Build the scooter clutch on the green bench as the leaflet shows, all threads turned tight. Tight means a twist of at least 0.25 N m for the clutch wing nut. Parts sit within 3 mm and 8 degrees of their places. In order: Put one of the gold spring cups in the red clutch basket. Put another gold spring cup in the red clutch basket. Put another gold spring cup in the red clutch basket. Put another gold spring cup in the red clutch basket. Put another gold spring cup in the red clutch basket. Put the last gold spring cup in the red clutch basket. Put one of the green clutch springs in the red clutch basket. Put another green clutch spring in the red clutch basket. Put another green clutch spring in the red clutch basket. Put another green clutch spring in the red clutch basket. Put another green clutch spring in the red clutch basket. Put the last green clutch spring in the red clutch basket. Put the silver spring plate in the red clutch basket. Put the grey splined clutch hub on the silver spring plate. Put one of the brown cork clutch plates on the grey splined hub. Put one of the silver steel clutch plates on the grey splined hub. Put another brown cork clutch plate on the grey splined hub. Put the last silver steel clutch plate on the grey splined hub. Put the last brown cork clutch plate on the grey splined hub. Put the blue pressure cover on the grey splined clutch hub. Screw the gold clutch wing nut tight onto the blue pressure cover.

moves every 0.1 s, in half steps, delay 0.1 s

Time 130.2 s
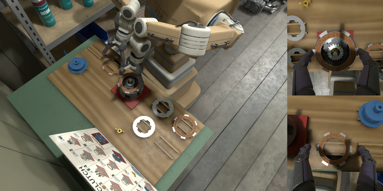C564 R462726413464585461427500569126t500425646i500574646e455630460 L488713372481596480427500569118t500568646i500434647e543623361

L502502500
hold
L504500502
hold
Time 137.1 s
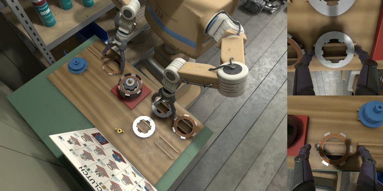C564 R462726413464585461427500569126t500425646i500574646e455630460 L529735349494600494427500569115t500566648i500435648e575638334

Lt500493501i500510502
Lt500490501i500515502
L500484504
L496460506t500491501i500514502
L490430508t500492501i500512501
L486406512
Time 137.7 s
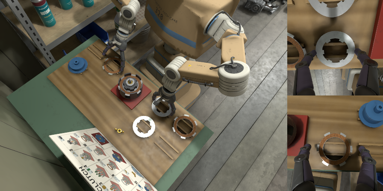C564 R462726412464585461427500569126t500425646i500574646e455630460 L529732349494600494427500569104t500561648i500440649e576636334

L474396522t500491500
L458404532t500490500i500513500
L440414542i500514500e452444548
L430434550e438444560
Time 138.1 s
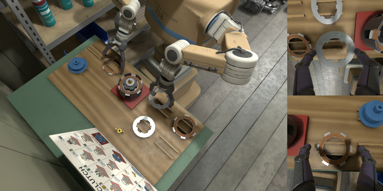C564 R462726413463585461427500569126t500425646i500574646e455630460 L523712353494600493427500569104t500560647i500440648e575625340

L420448554e428456566
L412460556e422474564
L410476552
L406492550t500492501i500513502
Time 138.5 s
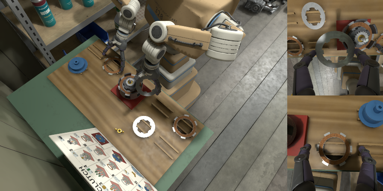C564 R462726413464585461427500569126t500425646i500574646e455630460 L506701363494600493427500568104t500560647i500440647e560615353

L420512540
L446536528i500511502
L470550514i500512502
L488550504t500491501i500514501
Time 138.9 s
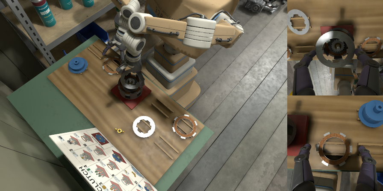C564 R462726413464585461427500569126t500425646i500574646e455630459 L489703372495600494427501569104t500560647i500440648e545618364

L498536500i500515501
L502518500t500489501i500516501
hold
hold
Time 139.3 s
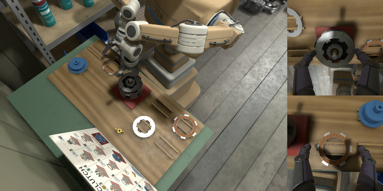C564 R462726413464585461427500569126t500425646i500574646e455630460 L487712372494600494427500569103t500561647i500441647e542623363

hold
Lt500490501i500514501
hold
L504498500t500491500i500513501
hold
Lt500492501
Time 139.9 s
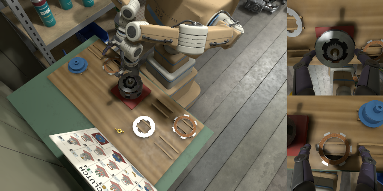C564 R462726413464585461427500569126t500425646i500574646e455630460 L488712372494600494427500569104t500560646i500440647e542623363

Lt500493501i500511501
Li500510501
Lt500494501i500509501
Li500508501
hold
Lt500494501
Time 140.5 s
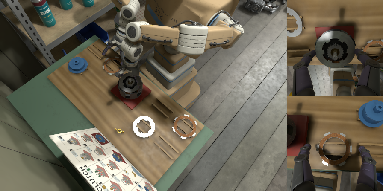C564 R462726413464585461427500569126t500425646i500574646e455630460 L488712372494600494427500569104t500561646i500440647e542623363

hold
hold
L504498502498498502500
L504502504498498504500
L504504504
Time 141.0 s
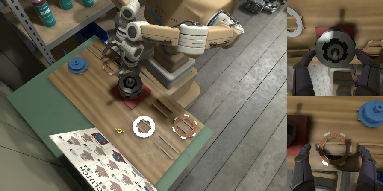C564 R462726413464585461427500569126t500425646i500574646e455630460 L488712372493599493427500568104t500561646i500440647e542623362

L502506500
L502502500
L504500502
hold
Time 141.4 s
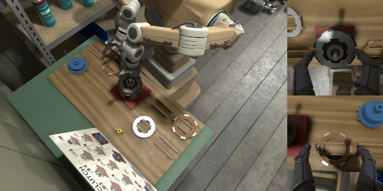C564 R462726413464585461427500569126t500425646i500574646e455630460 L488713372493599493427500568104t500561646i500440647e542624362

hold
L500498502
hold
L502500502
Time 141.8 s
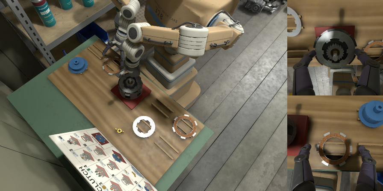C564 R462726413464585461427500569126t500425646i500574646e455630460 L488714372492599493427499568104t500561646i500440647e542624362

L502500500
hold
L504498500
L504498502
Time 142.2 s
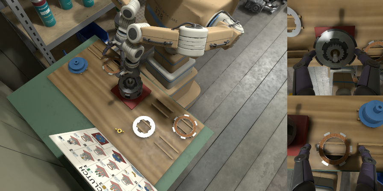C564 R462726413464585461427500569126t500425646i500574646e455630460 L488714372493599493427500568104t500561646i500440647e542625361

L502498504
hold
hold
hold
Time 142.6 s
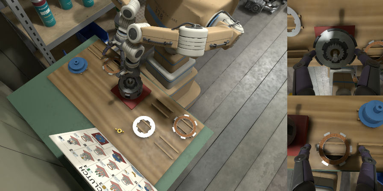C564 R462726413464585461427500569126t500425646i500574646e455630460 L488714372493599493427499568104t500561646i500440647e542625361

L502500500
L502504500
L502508500
L500508502
hold
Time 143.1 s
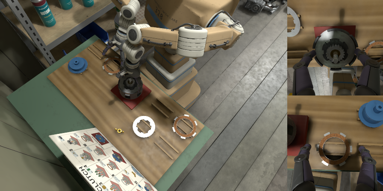C564 R462726413464585461427500569126t500425646i500574646e455630460 L488716372493599493427500568104t500561646i500440647e542625361

L502498502
hold
hold
R502516502 Lt500496501i500506501
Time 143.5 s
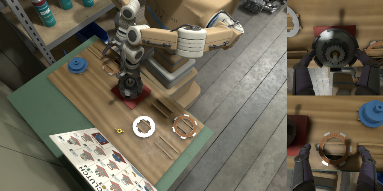C564 R462726413464585461427500569126t500425646i500574646e455630460 L488716372493599493427500568104t500561646i500440647e542626361

R504534500 Lt500499500i500501500
R504540500 Lt500501500i500498500
R502536500500502500500 L502494500t500503500i500496500
R502524502 L502470500t500504500i500496500
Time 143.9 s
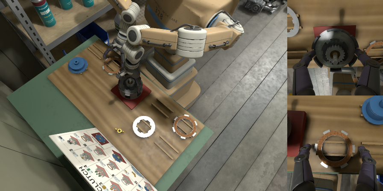C564 R462732412464585461427500569126t500425646i500574646e455635457 L488716372493599493427499568106t500562646i500439647e542626361

Rt500505500i500494500 L502446496t500506500i500496500
L508430480498500500500t500508500i500493500
R502498502t500505500 L516430456496500500500
Rt500505500i500494500 L524464430496500502500t500503500
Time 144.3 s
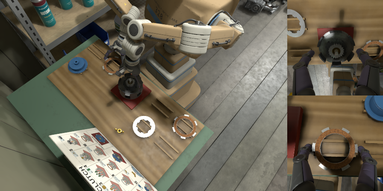C564 R462735413463585462428500569125t500428646i500570646e455637456 L488707370492599492427500568120t500569646i500433647e545621362

L530502410496500504500
Rt500505500 L534526402496502504500
Rt500502501i500495502 L536532404494502504500
Rt500505502i500489503 L534540408494500504500e534522458
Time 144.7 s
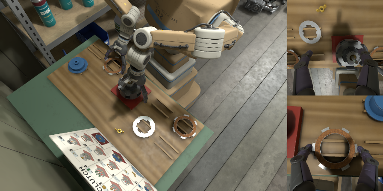C564 R463735412464585462428500569120t500431645i500568646e455637456 L494705352490599490427500568126t500572646i500429647e553620354

Rt500508503i500483504 L534546412494500504500e532530460
Rt500510503i500483503 L532556418494500506500e530548454
R502496500i500483503 L530564426494500506500e528556454
R502474500 L524556442e520546466
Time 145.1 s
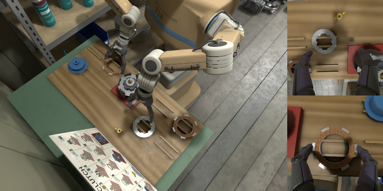C564 R462735413463585462428500569118t500431646i500566646e455637456 L501715333487598486427500569126t500572646i500429647e561626344

R504446498t500510502 L518542462496500502500e510538478
R508420492500496500500 L510522484496500502500e506528486
R514404484500488500500 L504506498e502520492
R518408474500478500500 L502498502
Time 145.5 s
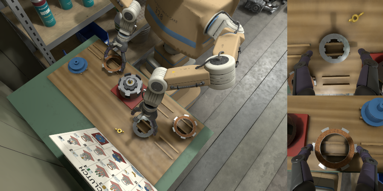C564 R463725411464585461427500568118t500431646i500566647e456630459 L505726323485598484427500569126t500572646i500429647e565635338

R524424464500468500500
R526444458500464500500e494476526
R526456458500464500500
R526466460498464500500
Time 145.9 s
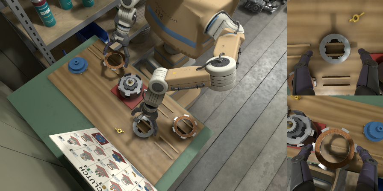C564 R468709404472585455414500552118t500431646i500566647e456620466 L505726323485597484427500569126t500572646i500429647e566636338

R526470460498462500500
R524474460498462500500
R526476460500462498500
R526480460500464498500
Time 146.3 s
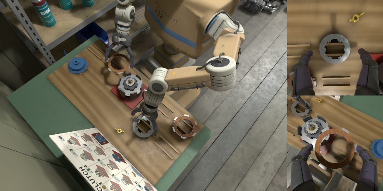C564 R474703394485585449404500527118t500432646i500566647e454620468 L505726323485597483427500569126t500572646i500429647e566635338

R526484458498464500500
R526490458498464500500
R528494458500462500500
R528500456500462500500
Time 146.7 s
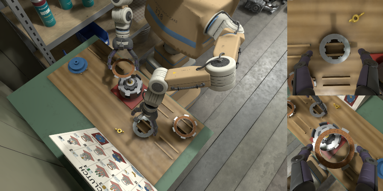C564 R480700384500585447400500500118t500432646i500566647e454622466 L505726323485597483427500569126t500572646i500429647e566635338

R528508456498464500500
R524526462498472500500
R518542474498480500500
R510546488
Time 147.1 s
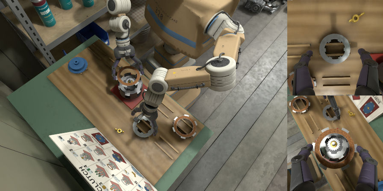C564 R486703375513585449403500475118t500432646i500566647e456627460 L505726323485597483427500569126t500572646i500429647e566635338

R504542496
R502526502
R502510504
hold
